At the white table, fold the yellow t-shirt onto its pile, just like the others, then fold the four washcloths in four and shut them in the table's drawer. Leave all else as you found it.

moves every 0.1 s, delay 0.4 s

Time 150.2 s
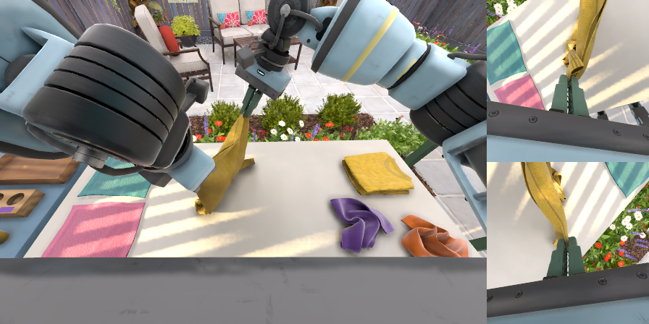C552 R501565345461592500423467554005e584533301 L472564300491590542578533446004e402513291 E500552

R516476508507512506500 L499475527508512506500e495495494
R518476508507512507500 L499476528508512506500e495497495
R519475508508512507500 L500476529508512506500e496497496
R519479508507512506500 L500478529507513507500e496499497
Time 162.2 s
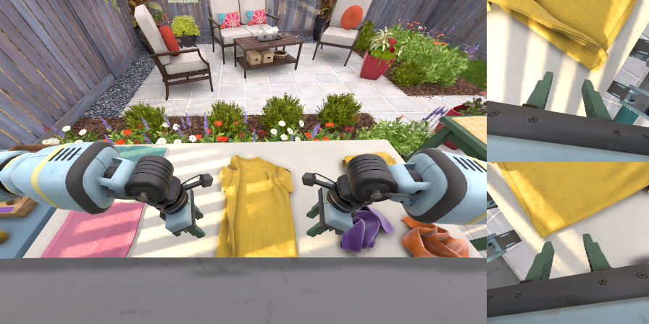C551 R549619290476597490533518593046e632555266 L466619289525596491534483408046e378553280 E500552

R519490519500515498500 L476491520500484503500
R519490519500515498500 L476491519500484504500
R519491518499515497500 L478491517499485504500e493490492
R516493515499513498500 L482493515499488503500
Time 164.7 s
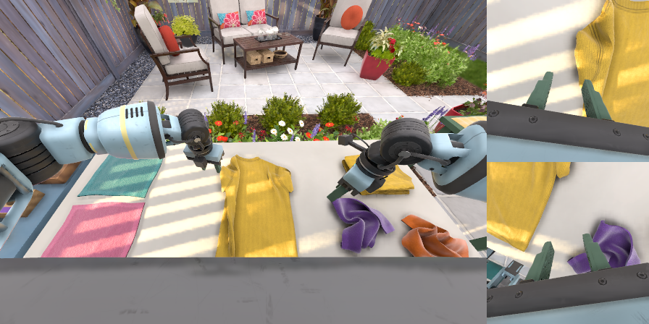C551 R567611307482598500575514565046e636550259 L472626342504599513598498483046e405555297 E500552

L501503502501499500500
hold
hold
L501503501
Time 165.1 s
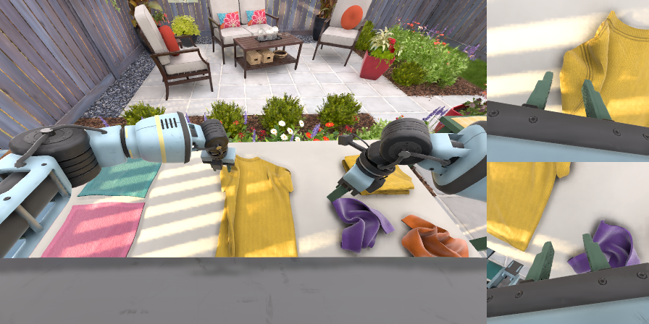C551 R567611307482598500575514565046e636550259 L477635348499599517600502493046e415560300 E500552

L501507504
L501510506
L500511507
L500511506
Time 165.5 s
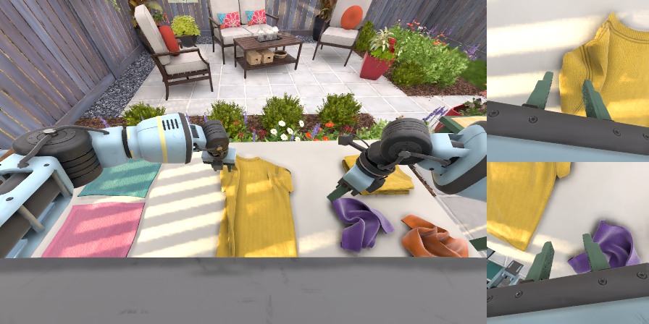C551 R567611307482598500575514565046e636550259 L477636348500598517600502493046e415560300 E500552

L500511503
L500510501
L500508500
L500507500
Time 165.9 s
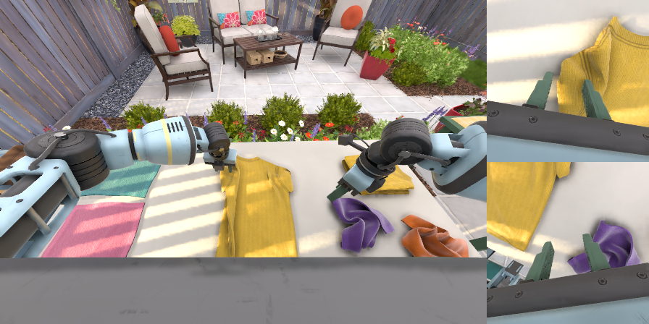C551 R567611307482598500575514565046e636550259 L477640351500599517600502493046e417563300 E500552

L500506500
L500505500
L500505500
hold
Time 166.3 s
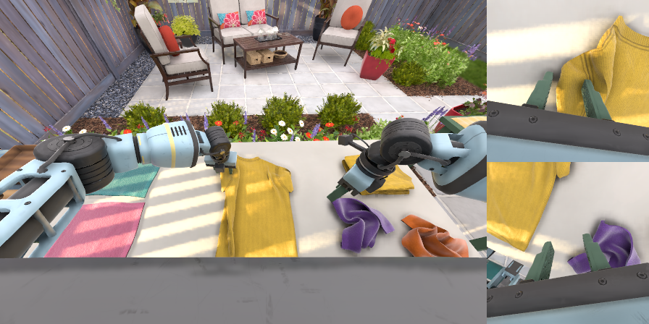C551 R567611307482598500575514565046e636550259 L477644351500598517600502493046e418565300 E500552

hold
L501504500500500500496
L502504500
L503504499
L504504499
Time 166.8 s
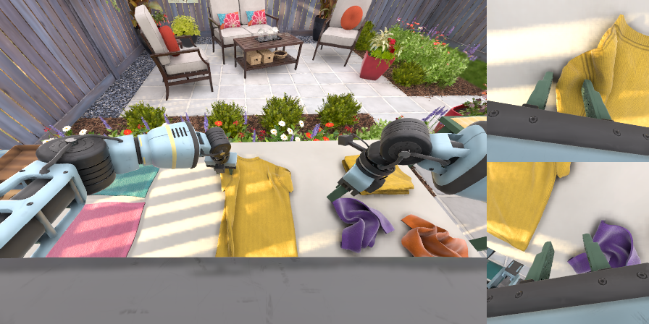C551 R567611307482598500575514565046e636550259 L478644351500598517600501493045e419565300 E500552

L504504499
L503504499500500501496
L502504499500500501496
L502504499499500501496
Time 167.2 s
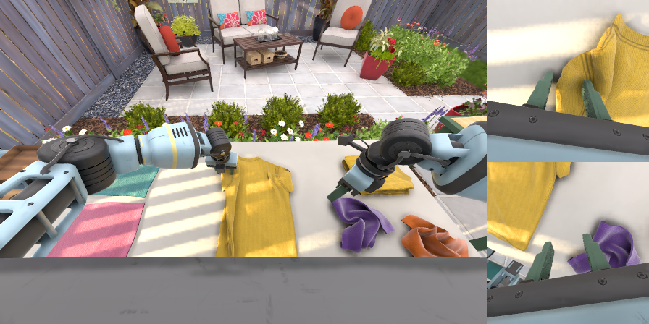C551 R567611307482598500575514565046e636550259 L479644351501598518600500493042e419566300 E500552

L503504499499500501496
L502504499500500501496
L502504499500500501496
L502504499500500500496
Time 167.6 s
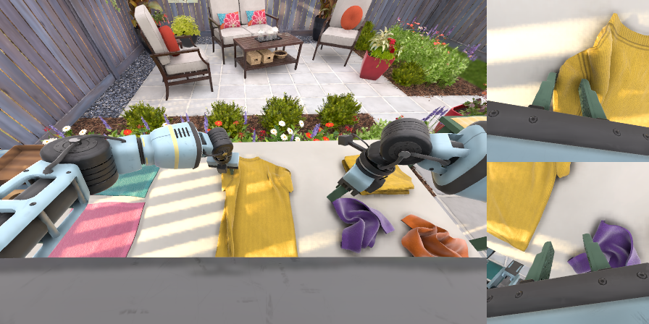C551 R567611307482598500575514565046e636550259 L480644351501598517600501493033e420566300 E500552

L504504499500500500496
L505504499500500501496
L504504499500500501496
L502504499500500500496
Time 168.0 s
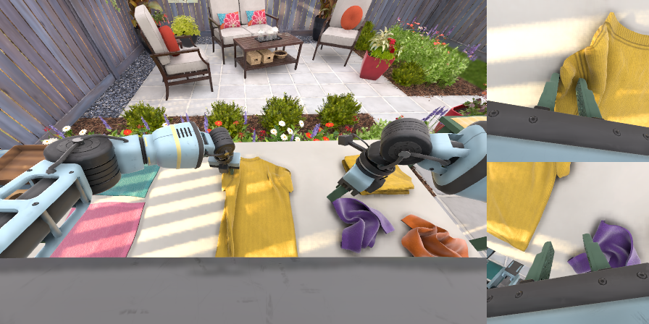C551 R567611307482598500575514565046e636550259 L481644351500598517600501493025e421566300 E500552

L500504499499500500496
L499504499499500500496
L499504500500500501500
L499504500500500501497
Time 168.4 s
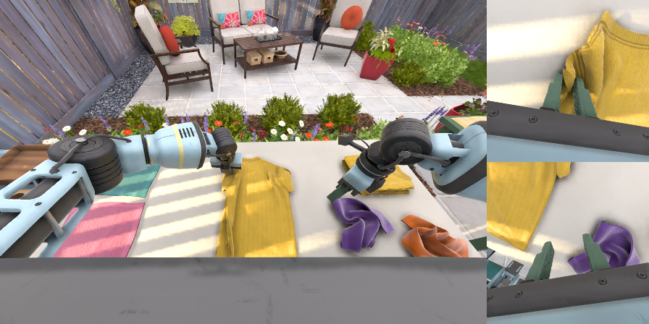C551 R567611307482598500575514565046e636550259 L483644351500598518600501493016e422566300 E500552

hold
L499504499500500500497
hold
L498504499500500501497
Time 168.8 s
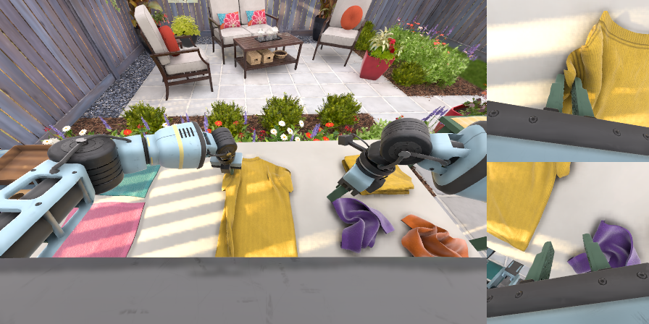C551 R567611307482598500575514565046e636550259 L483644351500598517600501493011e423566300 E500552

hold
hold
hold
hold
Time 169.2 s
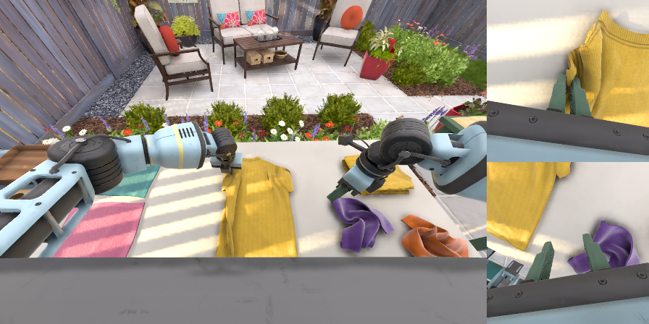C551 R567611307482598500575514565046e636550259 L483644351501598518600501493005e422566300 E500552

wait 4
L497501500e500496501
L495498500
L493494500
L492491500
L491491501
L490494500
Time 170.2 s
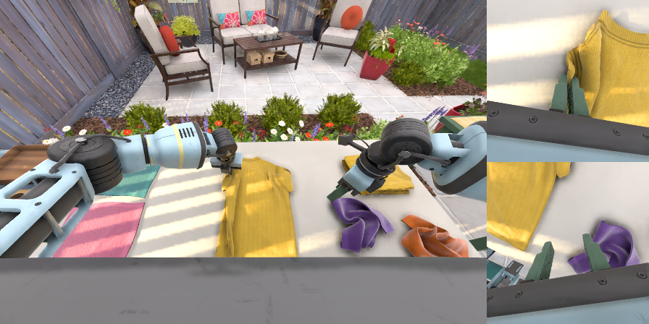C551 R567611307482598500575514565046e636550259 L482644351500598518600501493004e422565300 E500552

L489496500
L488497500
L488498499
L486499499
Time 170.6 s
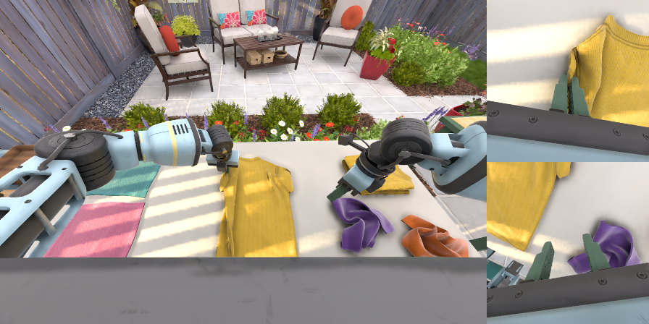C551 R567611307482598500575514565046e636550259 L479641351500598518600501493004e418562300 E500552

L486499498
L486499499
L489499499
L491500499
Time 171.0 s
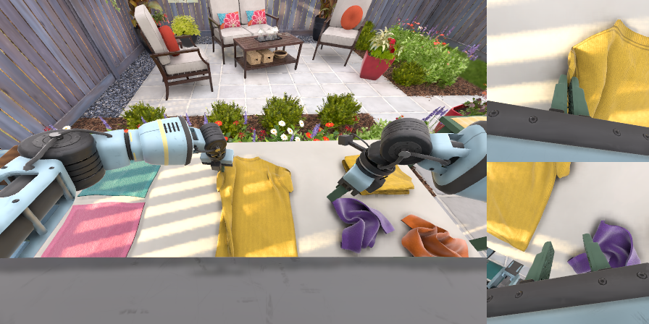C551 R567611307482598500575514565046e636550259 L473640350500598518600501493004e413562299 E500552

L495500499
hold
hold
hold
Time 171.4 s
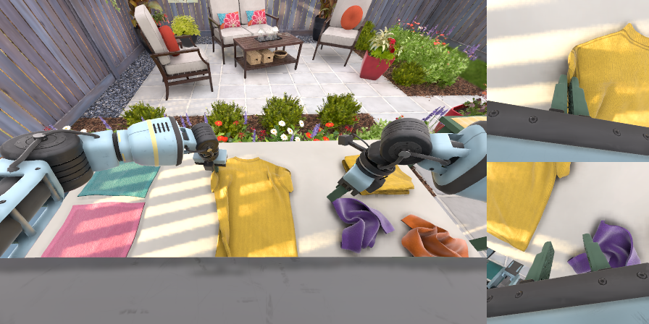C551 R567611307482598500575514565046e636550259 L468639350500598518600501493004e408561298 E500552

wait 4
L503497500
L506493500
L510489500
L513488500
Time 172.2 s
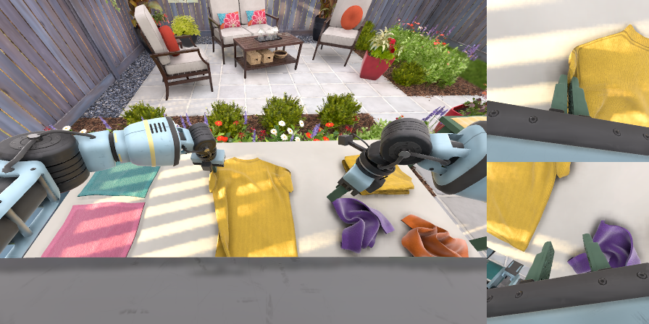C551 R567611307482598500575514565046e636550259 L467639350500598518600501493004e408561298 E500552

L515488500500499503500
L515489499500499506500
L516489499500499507500
L516491499500498507500
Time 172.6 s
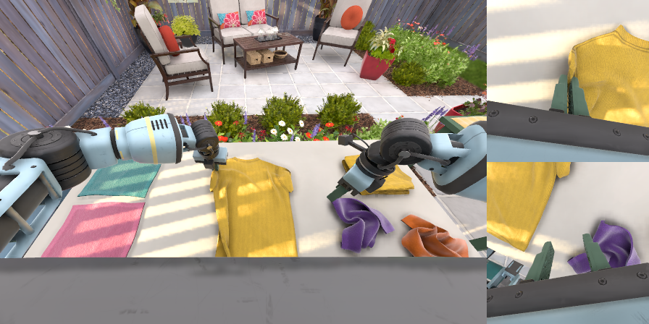C551 R567611307482598500575514565046e636550259 L471635350500598518600501493004e410559299 E500552

L517495499500498507500
L517498499501499508500
L517501499502499509500
L517504498502498509500
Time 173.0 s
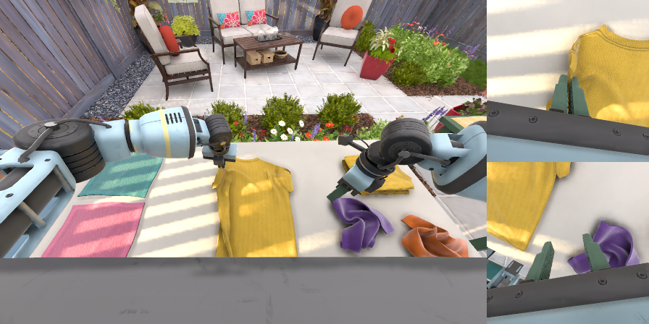C551 R567611307482598500575514565046e636550259 L478630349490598517599511495004e420557302 E500552

L516507497502498509500
L516508498502498509500
L515509498502498509500
L514510498502498510500
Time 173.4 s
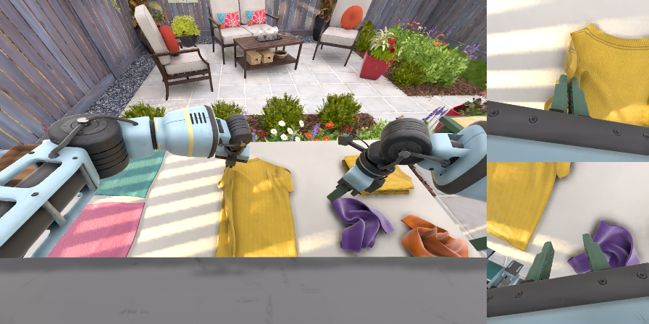C551 R567611307482598500575514565046e636550259 L485631349477596519597523498004e433557303 E500552

L513512499502498509500
L513512499502498509500
L510510499502499507500
L507508499501500505500
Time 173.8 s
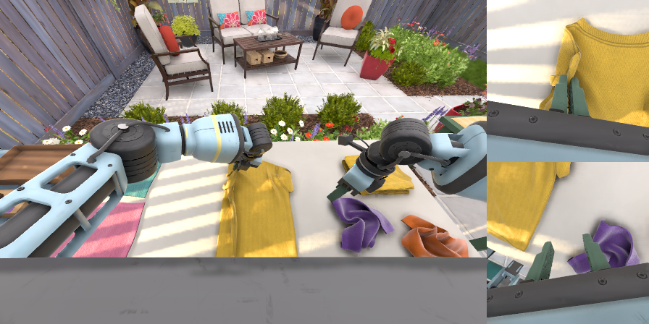C551 R567611307482598500575514565046e636550259 L492635348463591520593537502004e448560302 E500552

L503504500
hold
hold
hold
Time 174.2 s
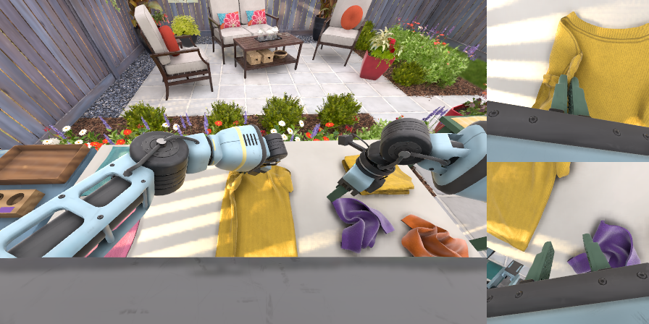C551 R567611307482598500575514565046e636550259 L496639348454586521588547504004e461564298 E500552

hold
hold
L500503500
L501505499501500498500
L502505499501500496500
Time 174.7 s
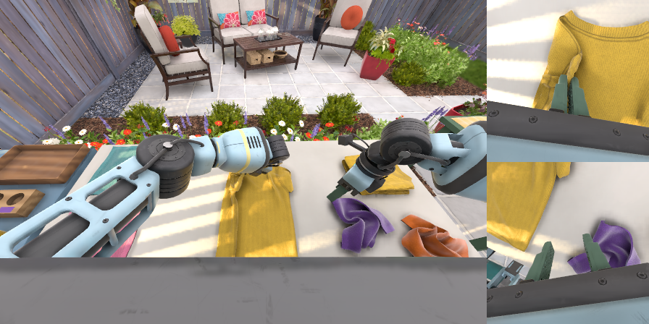C551 R567611307482598500575514565046e636550259 L496639348453586521588547504004e462564298 E500552

L502503499501501495512
L503501499501502495500
L504500500501502495516
L505500500502502494500
L507500500502502492500
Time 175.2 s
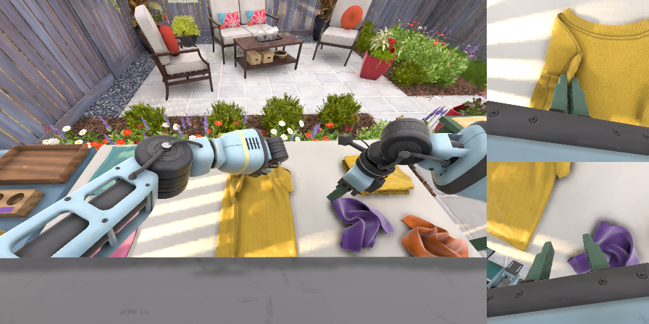C551 R567611307482598500575514565046e636550259 L497641347456587522590544505005e459565298 E500552

L513500500503503490500
L519500499504504487503
L522500498504504486500
L520499498503504486504
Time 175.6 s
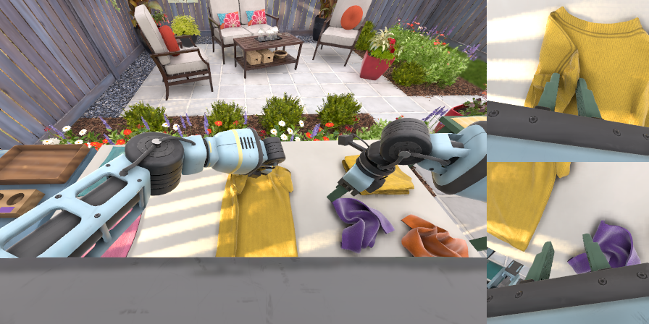C551 R567611307482598500575514565046e636550259 L499641347465590526593536503027e454564300 E500552

L515496497502504489500e488496503
L507492497501502493504
L504487497500502494500
L503483497500502495500
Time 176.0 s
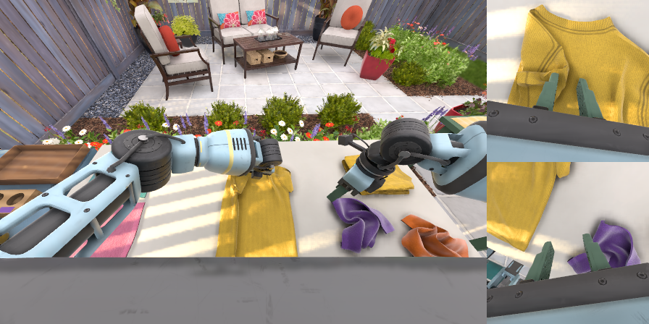C551 R567611307482598500575514565046e636550259 L507641347484593532598518499034e449564301 E500552

L503483497500502496500
R500501501500501500500 L501486496499501497500
R497504506501504499500 L495490492498501498500
R494507512501506499500 L487493487497500498503
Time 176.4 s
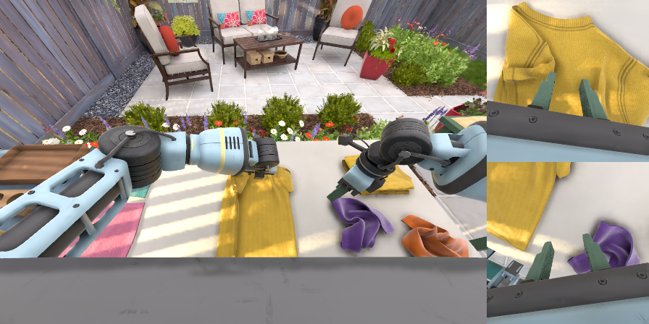C551 R567611307482598500575514565046e636550259 L510637346496594534600506495038e443560302 E500552

R491511519501510499500e490503517 L480492478495500498500
R489514525502513498500 L475490472494500497500
R488515527502515498500 L472488470494501497500
R488516527502515499500 L471488469493501497500
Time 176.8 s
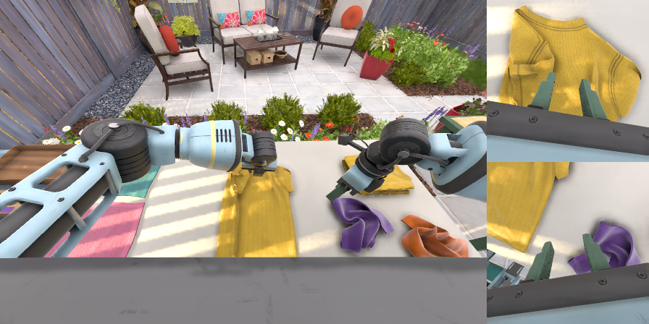C551 R566612309483599501578513562046e635551262 L509631343501594533600502493038e437558303 E500552

R488516527502514499500 L472488469493500497500
R488516527502514498500 L472488469493500497503e464491492
R488516527502515498500 L472488468493501497500
R488515527503515498500 L472488468493501497500
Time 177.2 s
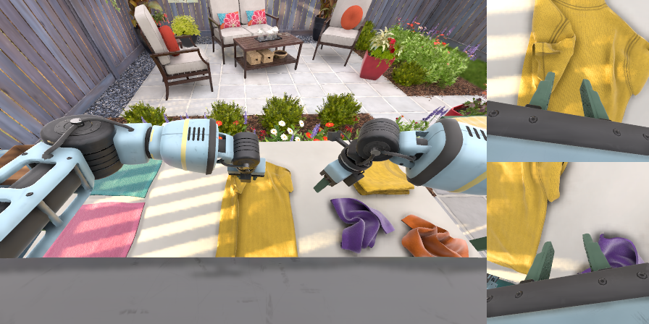C551 R561618319486599506589510545046e629554271 L499626331505597525600497493041e420555302 E500552

R488515526502514498500 L472489469492501497500
R488516526502514498500 L472488469492500497500
R488516527502515498500e477507518 L472488469493500497500
R489515526502514498500e476506517 L473488469493501498500
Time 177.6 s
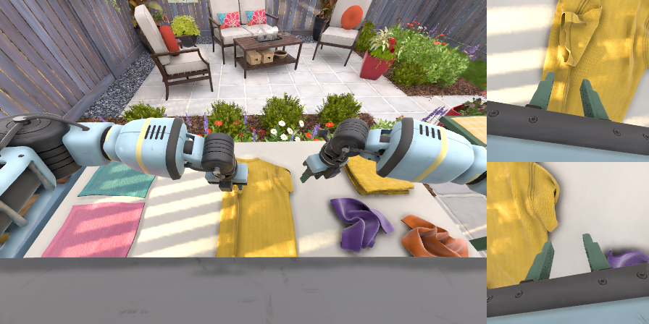C551 R556625331491599511597506525046e620558280 L487621317510598515599491492041e404552298 E500552

R491511521502511499500 L478491475494501498500
R494508515502508499500 L485493483496500498500
R497505508501505500500 L493497491
L498499497
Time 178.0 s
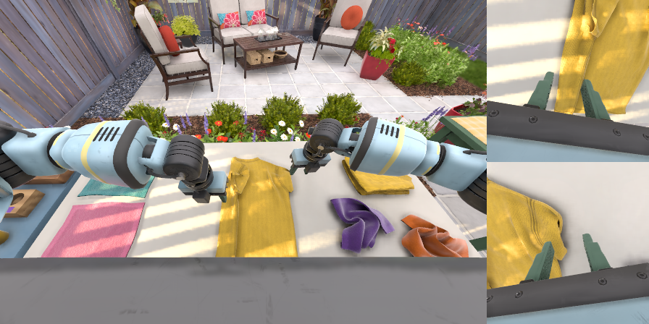C551 R551632343497599515600502503046e610562288 L475616303515599505599485493044e389550289 E500552

hold
hold
hold
R500503498500500500497
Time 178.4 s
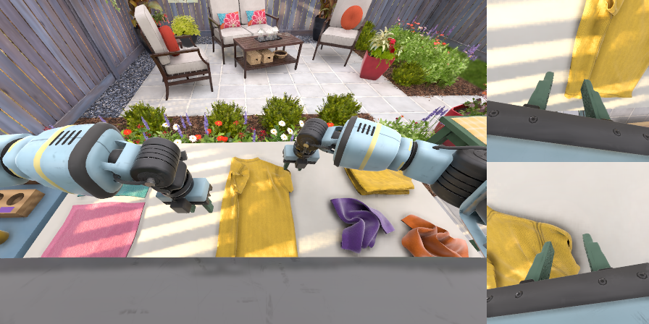C551 R549635348500599517600502493046e606564290 L469613297518598500598482494044e384550286 E500552

R500507497500500500496
R500511495
R500512495
R500512496
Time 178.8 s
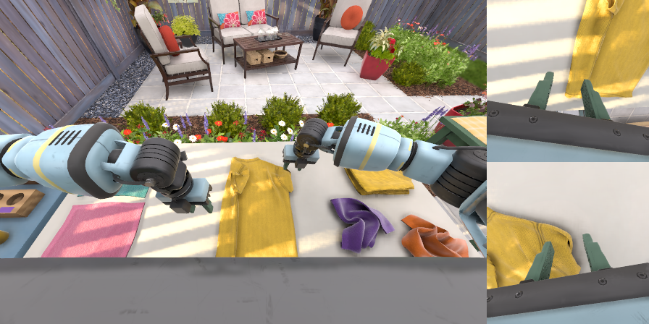C551 R549636348499599517600502493043e606564290 L469613297517598500598483494044e384550286 E500552

R500511497
R500510499
R500509500
R500508500
